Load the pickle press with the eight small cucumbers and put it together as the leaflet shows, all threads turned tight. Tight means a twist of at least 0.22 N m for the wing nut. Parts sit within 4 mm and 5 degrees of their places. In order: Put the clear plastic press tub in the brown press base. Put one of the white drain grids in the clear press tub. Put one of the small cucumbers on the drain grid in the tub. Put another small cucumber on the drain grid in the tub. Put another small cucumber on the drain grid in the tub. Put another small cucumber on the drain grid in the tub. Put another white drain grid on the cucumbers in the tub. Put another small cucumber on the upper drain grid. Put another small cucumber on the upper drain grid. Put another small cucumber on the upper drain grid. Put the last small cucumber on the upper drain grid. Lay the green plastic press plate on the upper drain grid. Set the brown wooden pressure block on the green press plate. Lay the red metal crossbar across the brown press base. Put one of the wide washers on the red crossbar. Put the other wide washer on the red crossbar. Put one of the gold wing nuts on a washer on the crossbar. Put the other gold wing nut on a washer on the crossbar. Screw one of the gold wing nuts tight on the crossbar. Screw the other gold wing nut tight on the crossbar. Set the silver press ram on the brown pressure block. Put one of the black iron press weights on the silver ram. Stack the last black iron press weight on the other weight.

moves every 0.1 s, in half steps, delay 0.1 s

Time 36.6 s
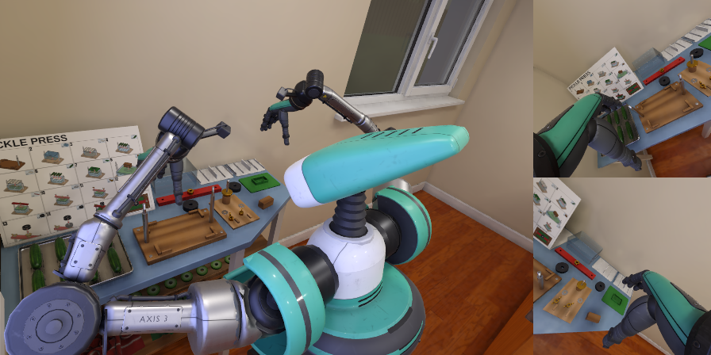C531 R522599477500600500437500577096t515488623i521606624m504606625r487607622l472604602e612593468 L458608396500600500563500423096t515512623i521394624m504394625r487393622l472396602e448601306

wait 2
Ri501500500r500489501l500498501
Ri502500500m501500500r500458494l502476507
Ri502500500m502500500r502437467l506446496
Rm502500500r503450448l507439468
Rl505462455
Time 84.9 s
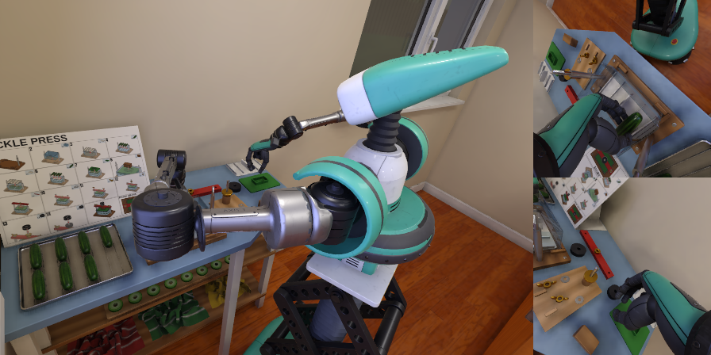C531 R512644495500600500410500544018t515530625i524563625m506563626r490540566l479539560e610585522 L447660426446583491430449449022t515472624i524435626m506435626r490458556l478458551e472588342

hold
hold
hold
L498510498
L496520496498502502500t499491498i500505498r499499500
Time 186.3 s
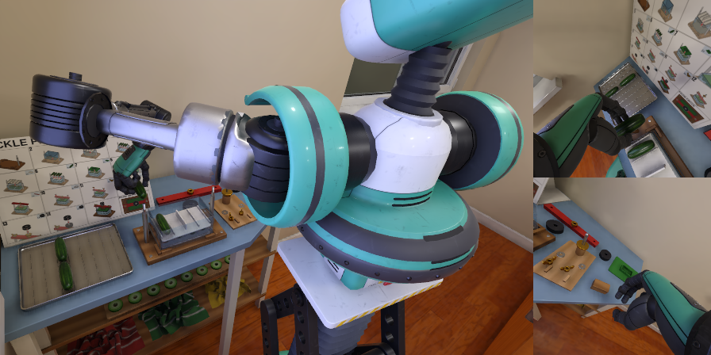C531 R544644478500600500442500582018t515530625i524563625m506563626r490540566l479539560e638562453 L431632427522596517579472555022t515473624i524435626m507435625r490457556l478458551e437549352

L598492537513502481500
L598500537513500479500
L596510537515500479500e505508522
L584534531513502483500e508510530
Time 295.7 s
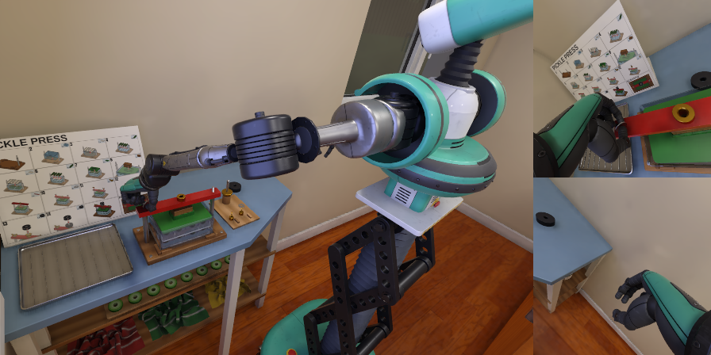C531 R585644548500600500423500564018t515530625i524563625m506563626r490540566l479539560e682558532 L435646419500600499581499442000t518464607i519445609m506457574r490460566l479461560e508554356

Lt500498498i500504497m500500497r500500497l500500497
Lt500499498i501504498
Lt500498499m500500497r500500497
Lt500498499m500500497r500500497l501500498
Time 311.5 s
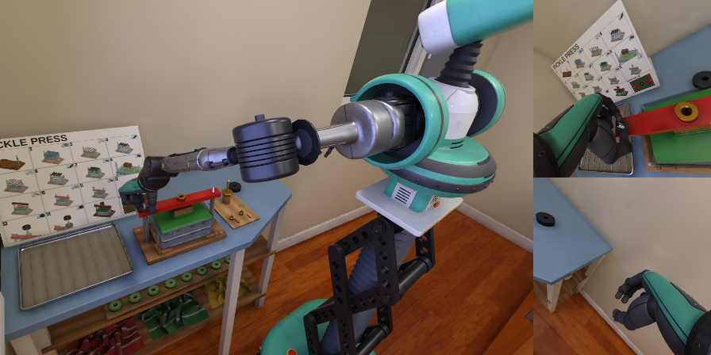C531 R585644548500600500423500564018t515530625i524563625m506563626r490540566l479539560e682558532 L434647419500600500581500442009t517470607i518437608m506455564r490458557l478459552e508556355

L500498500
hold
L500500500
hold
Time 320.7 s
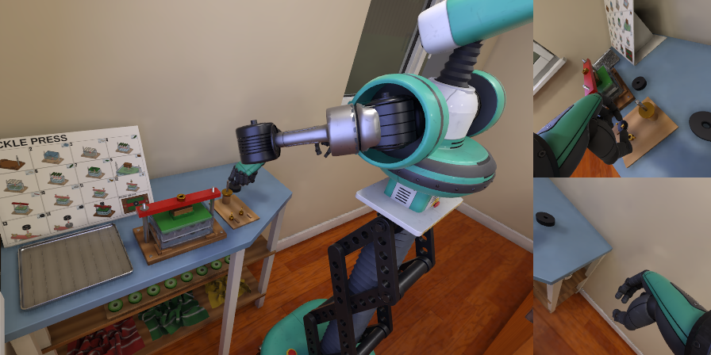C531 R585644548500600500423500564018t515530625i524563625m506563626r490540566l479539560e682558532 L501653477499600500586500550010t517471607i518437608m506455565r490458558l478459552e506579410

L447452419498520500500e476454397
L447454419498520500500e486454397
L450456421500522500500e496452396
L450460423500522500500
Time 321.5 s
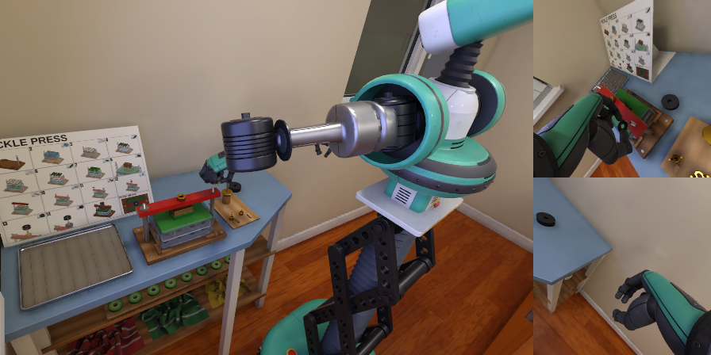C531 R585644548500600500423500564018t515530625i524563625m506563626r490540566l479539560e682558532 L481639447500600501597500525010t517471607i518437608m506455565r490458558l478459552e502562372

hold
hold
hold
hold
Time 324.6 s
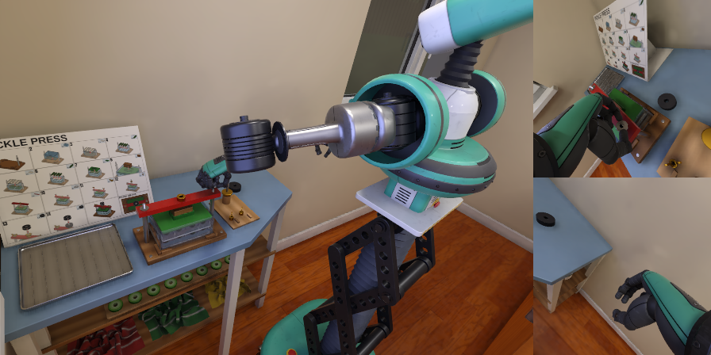C531 R585644548500600500423500564018t515530625i524563625m506563626r490540566l479539560e682558532 L479643450502600500597498525008t517470606i518437608m506455565r490458558l478459552e501564375

L500496500
hold
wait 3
L502502500
L502504500
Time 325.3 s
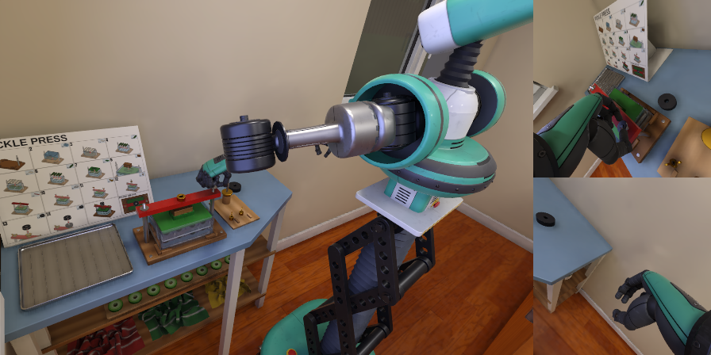C531 R585644548500600500423500564018t515530625i524563625m506563626r490540566l479539560e682558532 L479643450502600500597498525008t517470606i518438608m506455565r490458558l478459552e501564375

L502506500
L502510500
L502512500
L502512500
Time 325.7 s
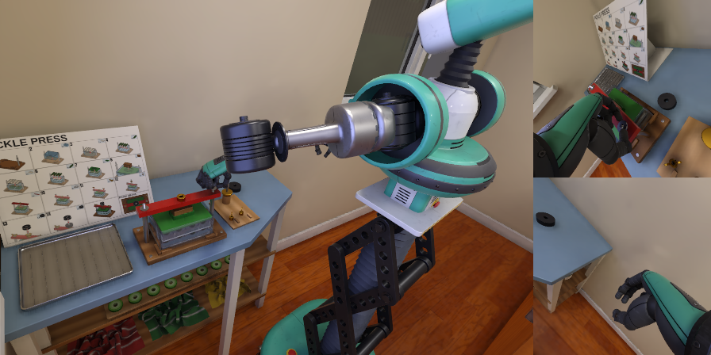C531 R585644548500600500423500564018t515530625i524563625m506563626r490540566l479539560e682558532 L479644450502600500597498525008t517470606i518438608m506455565r490458558l478459552e501565375

L500498500
hold
hold
hold
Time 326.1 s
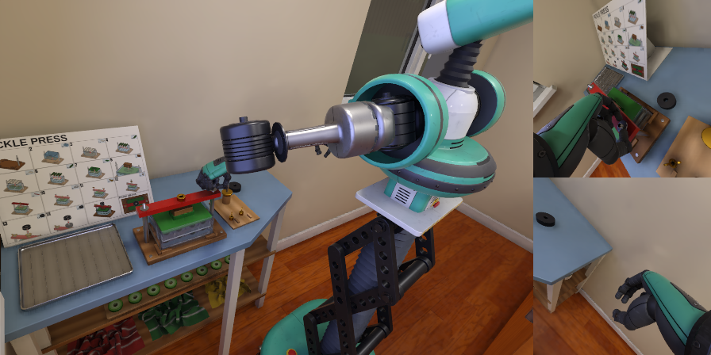C531 R585644548500600500423500564018t515530625i524563625m506563626r490540566l479539560e682558532 L479645450502600500597498525008t517470606i518438608m506455565r490458558l478459552e501565376

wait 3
L502502500502500502500
L502506500
L502510500
L500510500
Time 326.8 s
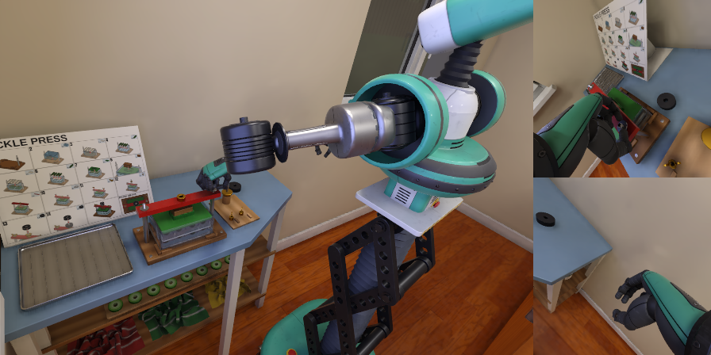C531 R585644548500600500423500564018t515530625i524563625m506563626r490540566l479539560e682558532 L479646450501600501597499525008t517470606i518438608m506455565r490458558l478459552e502565375

hold
hold
L502500500i501504499
Lt500499500i500502500
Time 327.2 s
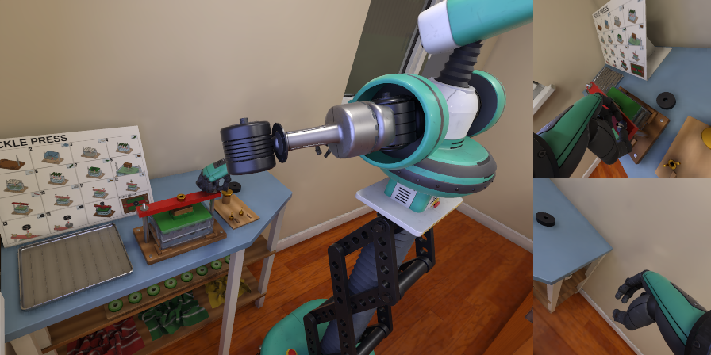C531 R585644548500600500423500564018t515530625i524563625m506563626r490540566l479539560e682558532 L479647450501600501597499525008t517470606i518438608m506455565r490458558l478459552e502566376

Lt500501500i500499500
Lt500502500
Lt500503501i500498500
Lt500503500i500497500
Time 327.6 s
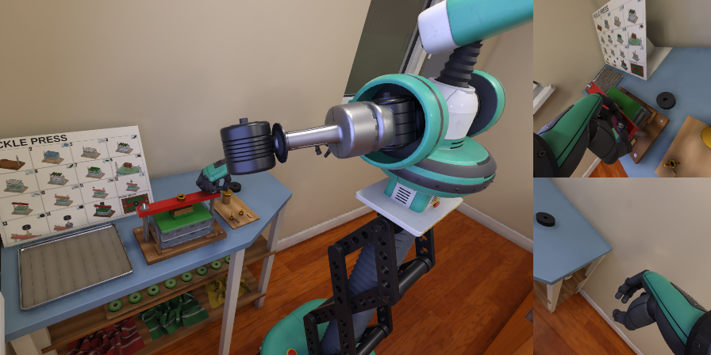C531 R585644548500600500423500564018t515530625i524563625m506563626r490540566l479539560e682558532 L479647450501600501597499525009t517470606i518437608m506455565r490458558l478459552e501566376

Lt499503500i499496500
Lt500502499i499496500
Li499497500
hold
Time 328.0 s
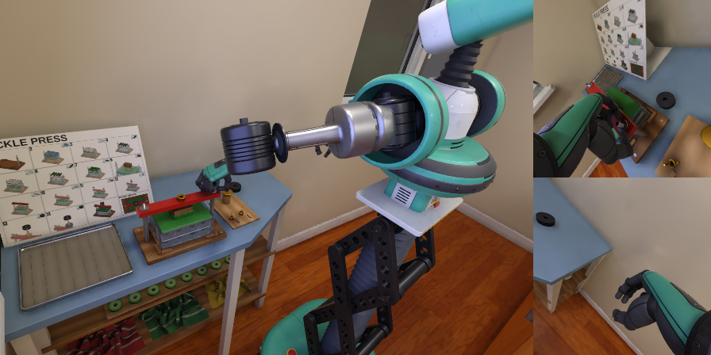C531 R585644548500600500423500564018t515530625i524563625m506563626r490540566l479539560e682558532 L479647450501600501597499525015t517474606i517433607m506455565r490458558l478459552e502566376

Li500498500
L500490500
L500478500
L500462500m500501504r500500502l500500502
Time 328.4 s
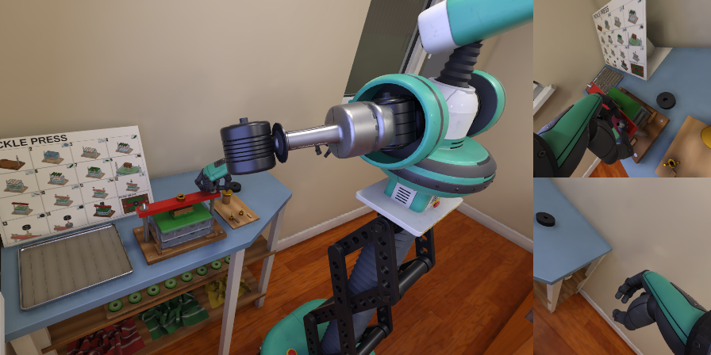C531 R585644548500600500423500564018t515530625i524563625m506563626r490540566l479539560e682558532 L479645450501600501597499525016t517474605i517431607m506455565r490458558l478459552e502565376

L500452500t500500501i500501501m500500506r500500504l500500503
L500456500m500501507l500502505
L500468500i500501500m500500505r500500503l500501503
L500482500m500500503
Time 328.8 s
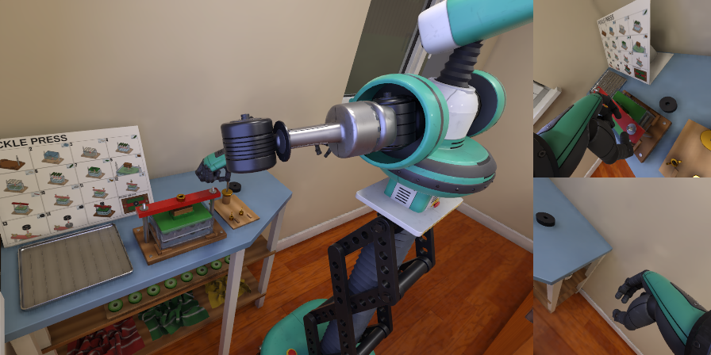C531 R585644548500600500423500564018t515530625i524563625m506563626r490540566l479539560e682558532 L479637450501600501597499525015t517474606i517431608m506456571r490458562l478460557e502563373

Lm500500502r500500502l500500502
hold
L500500500r500500502
Lr500501501l501501501
hold
Lr500501501
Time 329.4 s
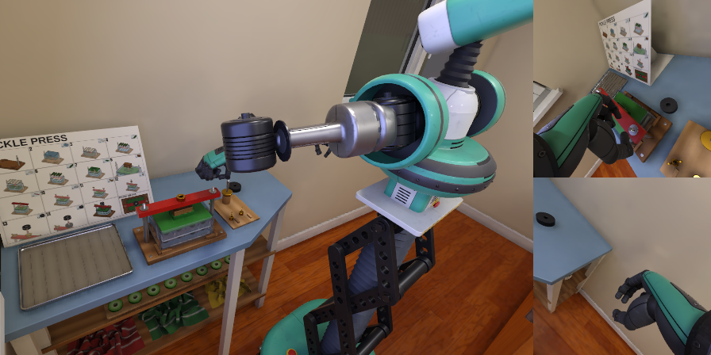C531 R585644548500600500423500564018t515530625i524563625m506563626r490540566l479539560e682558532 L479635450501600501597499525015t517474606i517432608m506456574r490459566l479461560e502562373

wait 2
Lt500502503i500497505m500500503
Lt500510512i500487514m499498518
Lt500523517i502474517m498479540
Lt500529513i505470510m499456544
Lt500526505i505478502m501446531
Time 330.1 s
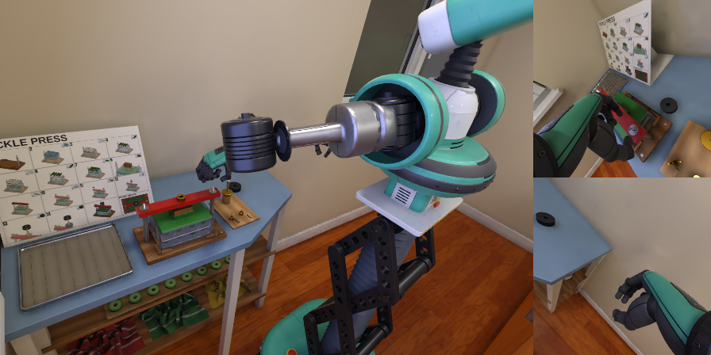C531 R585644548500600500423500564018t515530625i524563625m506563626r490540566l479539560e682558532 L479635450501600501597499525047t518490622i518410625m505447606r490460566l479461560e502562373

Lt499515500i505490499m502463512
Lt498507499i503497499m501477501
Lt498503499
L502498500t499499500i500504501m500500499
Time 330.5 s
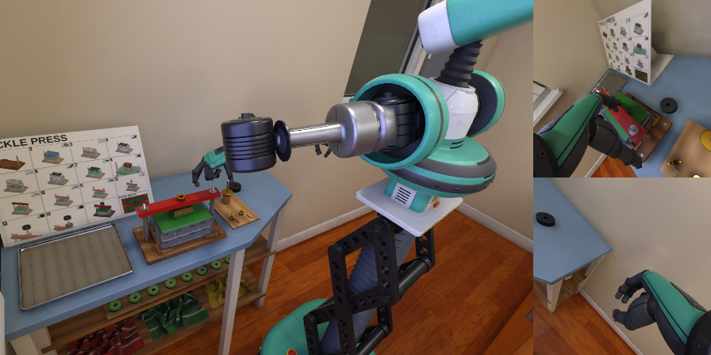C531 R585644548500600500423500564018t515530625i524563625m506563626r490540566l479539560e682558532 L479635450501600501597499525096t516511624i523395624m506400626r490460566l479461560e502562373

L513496509500498500500t499492501i500509501m500510500
L529494522500494500500t500489501i500514501m500512500
L550490537500492500500t500486500i500512500m500512500
L569488550498490500500t500488500i500511500m500512500e490514565
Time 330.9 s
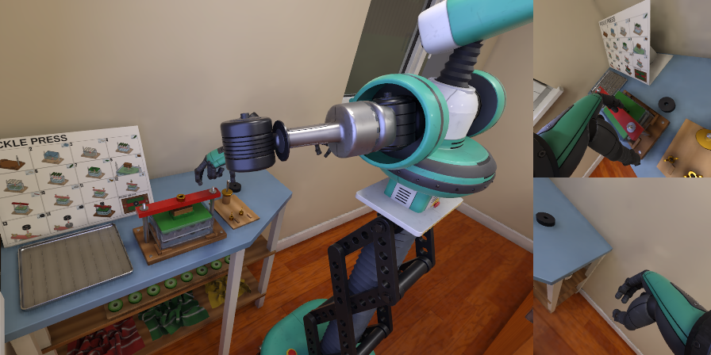C531 R585644548500600500423500564018t515530625i524563625m506563626r490540566l479539560e682558532 L482634452501600501596499527085t515504624i524405626m506404625r490460566l479461560e501563375

L579486558498490500500t500488500i500512500m500512500
L579486560498490502500t500487500i500512500m500512500
L573502554498490500500t500487500i500512500m500512500
L565526547500490500500t500489500i500512500m500512500
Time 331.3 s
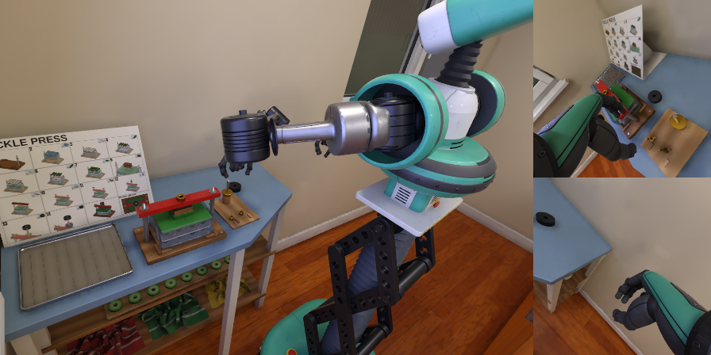C531 R585644548500600500423500564018t515530625i524563625m506563626r490540566l479539560e682558532 L500632465500600500594500535050t515486624i524422625m506421625r490460566l479461560e500569395

L542552532500494500500t500491500i500507500m500507500
L517572513t500492500i500505500m500505500e512528527
L504582502t500497500i500503500m500503500e511524513
L500584498i500501500m500501500e513528509
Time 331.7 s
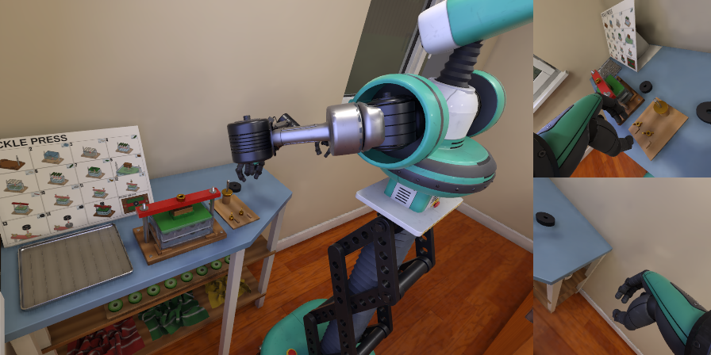C531 R585644548500600500423500564018t515530625i524563625m506563626r490540566l479539560e682559532 L507642470500600500592500538030t515476624i524431625m506430625r490460566l479461560e502574402

L500584498t500497499i500503499m500503499r500500499l500500499e515530509
L500582498t500499500i500501500m500501500r500500501l501500500e515532511
L500568500t500498500i500501500m500501500r499500500l501500500e515526511
L500552500t500494499i500503500m500503499r500500498l500500498
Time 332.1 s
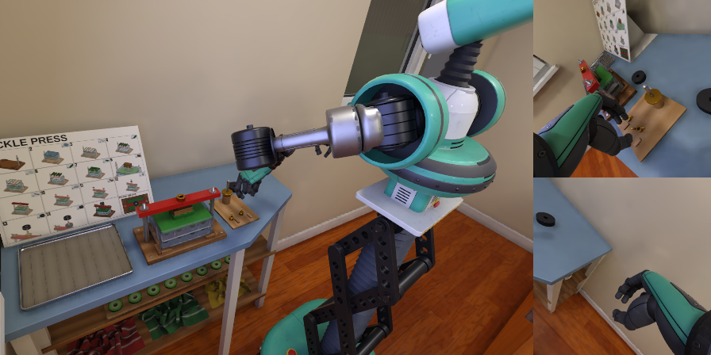C531 R585644548500600500423500564018t515530625i524563625m506563626r490540566l479539560e682558532 L507660470500600500592500538025t515473624i524434625m506433625r490460565l479461559e505581405

L498526500t499500500i500499500m501500500r500501500l499500500
L500510498t500501500i500499500r500500501l500500501
L500500500m500498501
hold
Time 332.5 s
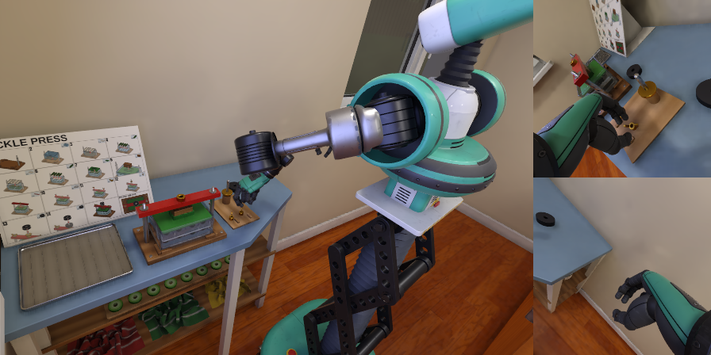C531 R585644548500600500423500564018t515530625i524563625m506563626r490540566l479539560e682558532 L507667470500600500592500538024t515472624i524434625m507434625r490460566l479461559e507584406

hold
L494510496
L488522495
L486532495
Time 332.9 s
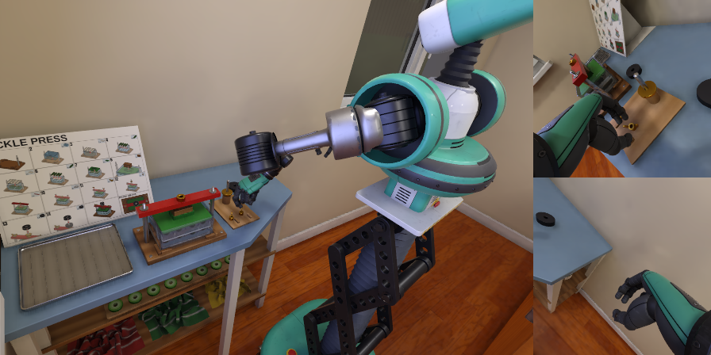C531 R585644548500600500423500564018t515530625i524563625m506563626r490540566l479539560e682558532 L506669470500600500592500538025t515473624i524433625m506433626r490460566l479461560e507584406

L490536495500502500500
L494532496
L498524498
L500514500
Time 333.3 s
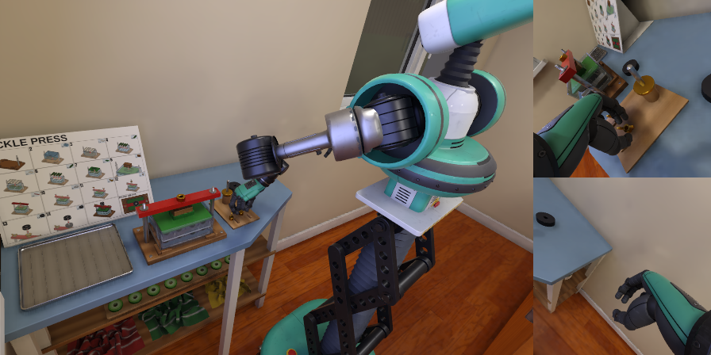C531 R585644548500600500423500564018t515530625i524563625m506563626r490540566l479539560e682558532 L504676469500600500593500537025t515473624i524433625m506433626r490460566l479461560e509586406

hold
hold
Lt500498500i500502500m500503500
Lt500496500i500504500m500505500
Li500504500m500506500
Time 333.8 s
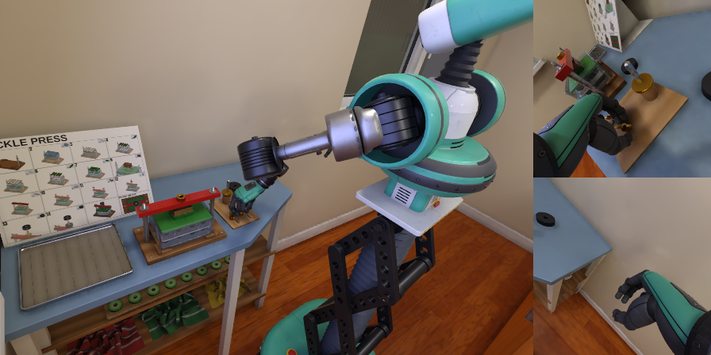C531 R585644548500600500423500564018t515530625i524563625m506563626r490540566l479539560e682558532 L505677469500600500593500537022t515472624i524434625m506435626r490460566l479461560e509587406

Lt500496500i500505500m500506500
Lt500497500i500505500m500506499
Lt500497500i500505500m500506499
Lt500501500i500505500m500501500
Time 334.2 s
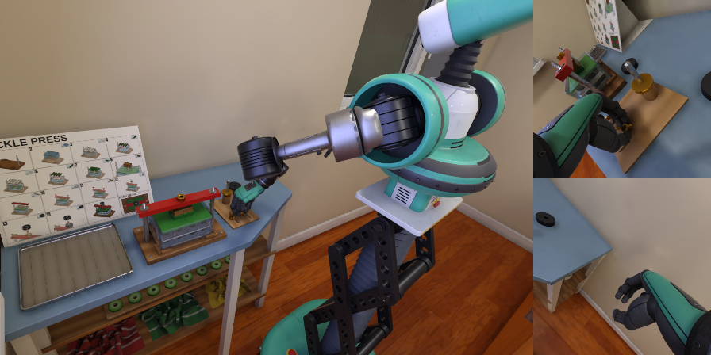C531 R585644548500600500423500564018t515530625i524563625m506563626r490540566l479539560e682558532 L505677469500600500593500537012t516468624i524441625m506441625r490460566l479461560e509587406

Li500505500
Li500505500
Lt500499500i500501500m500501500
Lt500493499i499501499m500503499r500500499l500500499
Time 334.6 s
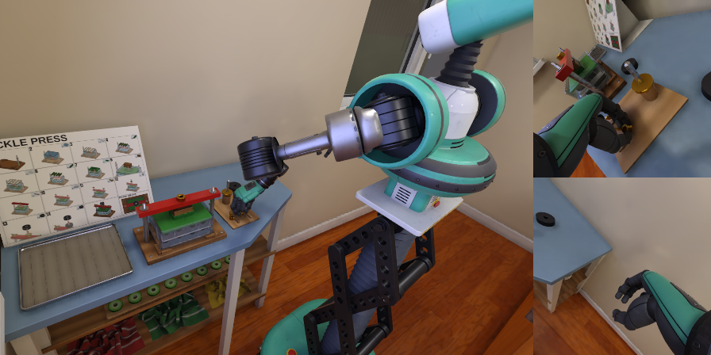C531 R585644548500600500423500564018t515530625i524563625m506563626r490540566l479539560e682558532 L505677469500600500593500537011t515470624i524445626m506442626r490460566l479461560e509587406

Lt500492498r500500497l500500497
Li499502499
Lt501493498i499505499m500505498r500500497l501500497
Lt501492498i499506498r500500497l501499497
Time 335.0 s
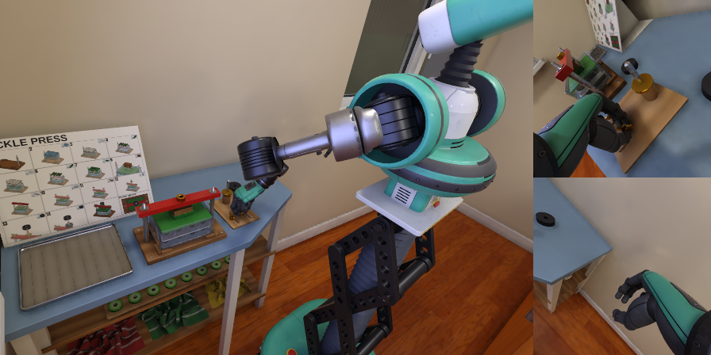C531 R585644548500600500423500564018t515530625i524563625m506563626r490540566l479539560e682558532 L505677469500600500593500537009t515467624i524444626m506442626r490460563l479461557e509587406

Lm500506498
Lt500491498r500500497l500499498
L500496500l500500498
L500480500i499504499r500499497l500500498
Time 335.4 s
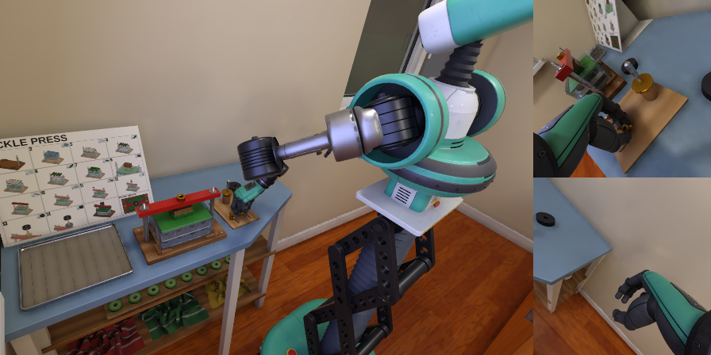C531 R585644548500600500423500564018t515530625i524563625m506563626r490540566l479539560e682558532 L505677469500600500593500537009t515468624i524446625m507443626r490460560l479460554e509587406

L500460500
L500440500t501490497r500499498l500499498e481472491
L500424500e479466487
L500418500e481466485
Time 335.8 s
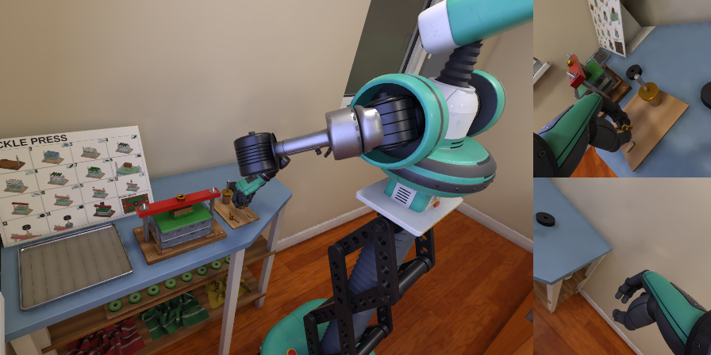C531 R585644548500600500423500564018t515530625i524563625m506563626r490540566l479539560e682558532 L505667469500600500593500537008t515468624i524445626m507443626r490459557l478459552e507584405

L498418496t501489497i499505498m499506497r499499499l500499499e483466483
L485420487t501488496i499506497e482464473
L473424477500504500500t501487496m499507496r500499499e482462459
L456434462500508500500r500499499e483458443
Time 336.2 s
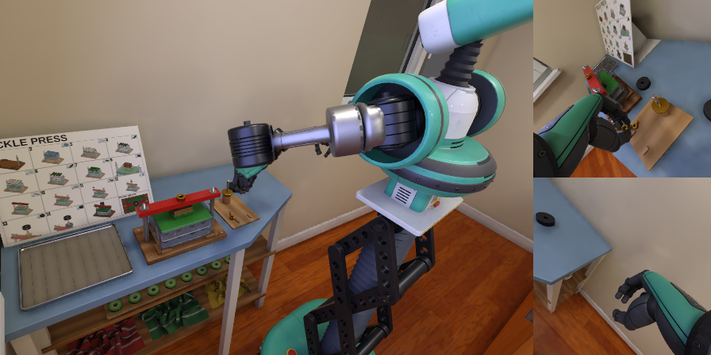C531 R585644548500600500423500564018t515530625i524563625m506563626r490540566l479539560e682558532 L502650467500600500593500537008t516467624i524445625m506443626r490458556l478458551e503576400

L443444449500508500500e486454429
L437448443500508500500m500506497
L435450444498510500500
L437456445498510500500
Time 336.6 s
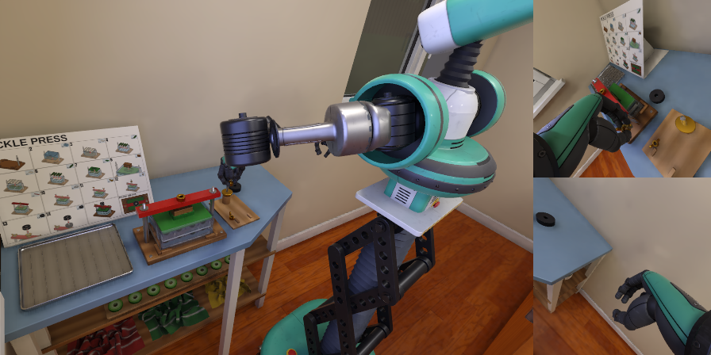C531 R585644548500600500423500564018t515530625i524563625m506563626r490540566l479539560e682558532 L490637457500600500595500531008t516467624i524445625m506444625r490457556l478458551e500567385

L441464449500510500500
L460490464
L481516483
L494518496
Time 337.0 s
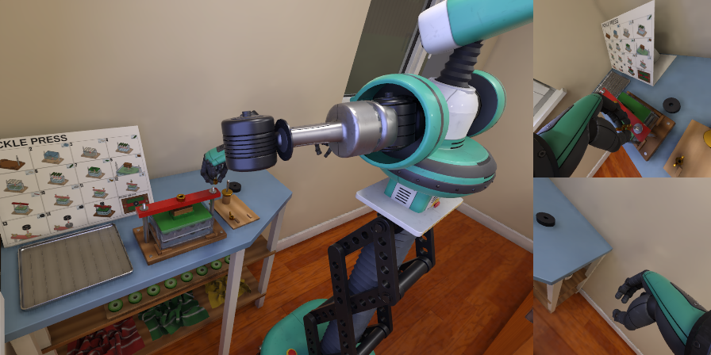C531 R585644548500600500423500564018t515530625i524563625m506563626r490540566l479539560e682558532 L479634447500600500597500525008t516467624i524445625m506443625r490457556l478458551e502561371

L500508500
hold
hold
hold
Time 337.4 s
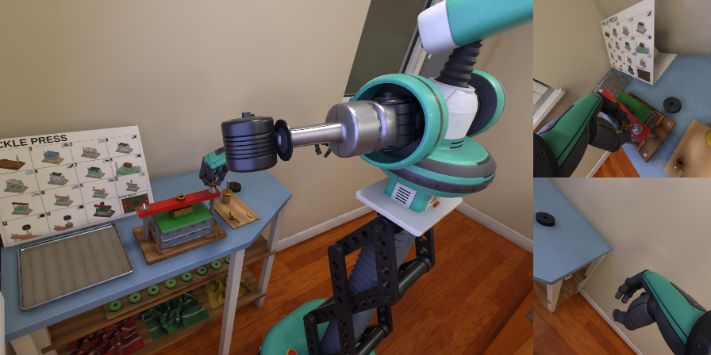C531 R585644548500600500423500564018t515530625i524563625m506563626r490540566l479539560e682558532 L479635447500600500597500525008t516467624i524445625m506443625r490457556l478458551e502561371

L498500502
L498502506
L499504510
L497504510
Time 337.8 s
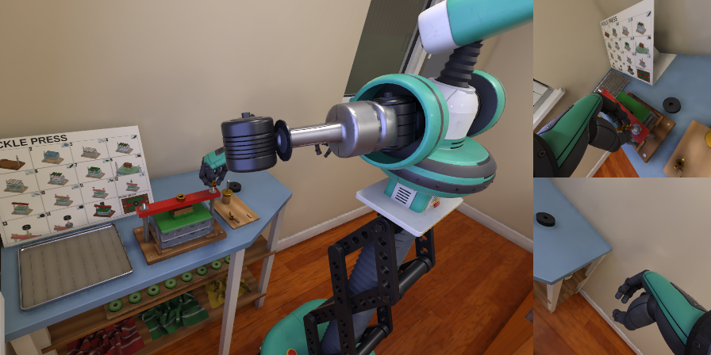C531 R585644548500600500423500564018t515530625i524563625m506563626r490540566l479539560e682558532 L479635448500600500597500525008t516467624i524445625m506443625r490457556l478458551e502562372

L497504510
L498504508
L500504504
L500506502
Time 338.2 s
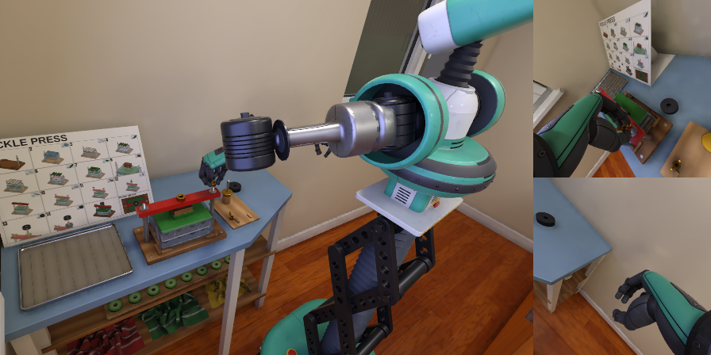C531 R585644548500600500423500564018t515530625i524563625m506563626r490540566l479539560e682558532 L479636450500600500597500525008t516467624i524445625m506443625r490457556l478458551e501563374

L500510500
L500512500
L500512500
L500510500
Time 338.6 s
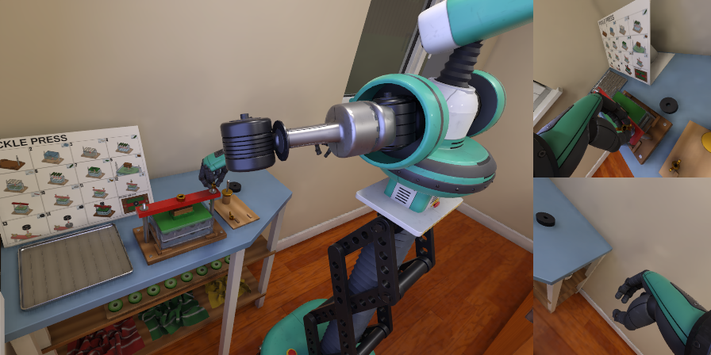C531 R585644548500600500423500564018t515530625i524563625m506563626r490540566l479539560e682558532 L479638450500600500597500526008t516467624i524445625m506443625r490457556l478458551e501563375

L500510500
L500508500
L500504502t500489497i499504499m500505498
L500500500t500487496i498505499m500506498
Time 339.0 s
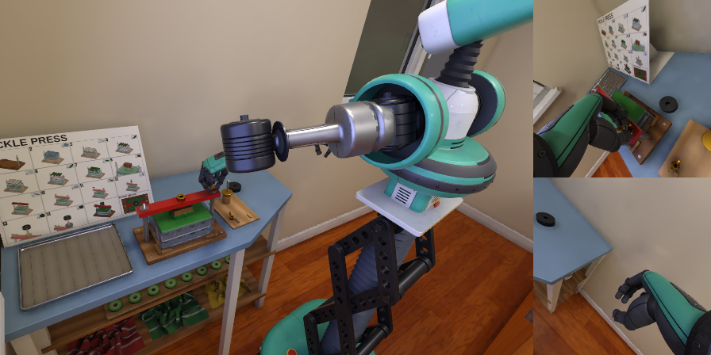C531 R585644548500600500423500564018t515530625i524563625m506563626r490540566l479539560e682558532 L479640450500600500597500525007t515467624i524446625m506444625r490457556l478458551e501564375

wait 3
L500500500
hold
Lt501492498i499504499m500504498
Lt500498500i500501500m500501500
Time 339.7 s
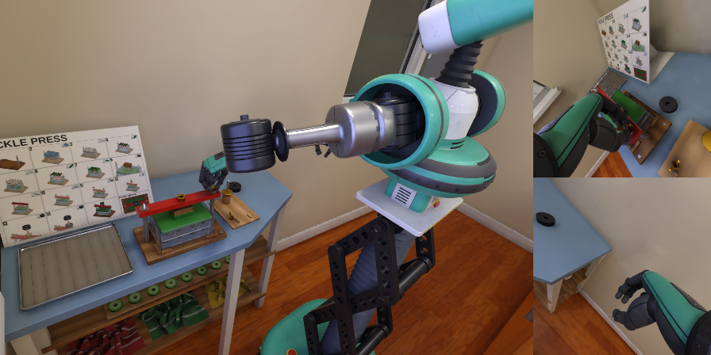C531 R585644548500600500423500564018t515530625i524563625m506563626r490540566l479539560e682558532 L479640450500600500597500526010t515468625i524445626m506442626r490457556l478458551e501564375

Lt500501500i500499500m500499500
L500500502500502500500t500501500i500498500m500499500
Lt500502500i500498500m500498500
Lt500502500i500497500m500497500
Lt500505500i500492500m500492500r500501502l500501501
L500500500t500504500i500492500r500502506l501502505
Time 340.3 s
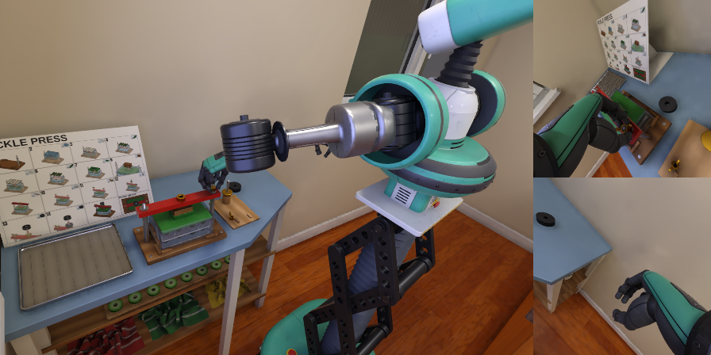C531 R585644548500600500423500564018t515530625i524563625m506563626r490540566l479539560e682558532 L479640450500600500597500525015t515470624i523442626m506439626r490457556l478458551e501564375

Lt500501500m500496500r500502506l500501504
Lr500502504l501502504
L500494500r500500504l501501504
L500474500l501501504
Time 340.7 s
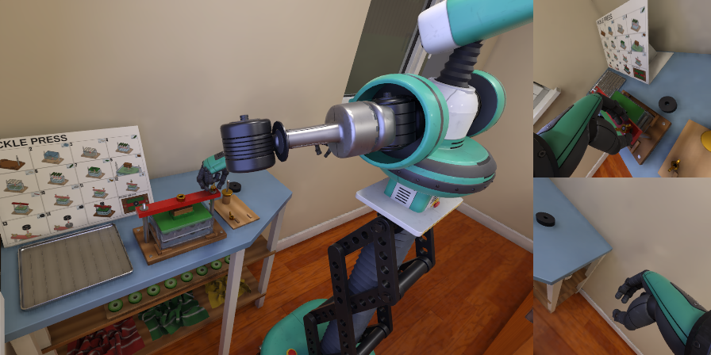C531 R585644548500600500423500564018t515530625i524563625m506563626r490540566l479539560e682558532 L479640450500600500597500525023t515472624i524435626m506434626r490460562l478461556e501564375

L506450500r500499503
L524432501500498500500r500500502
L544436502500492500500t500503500i500497499m501497499l500500501
L566476502500482500500t500504500i500496499
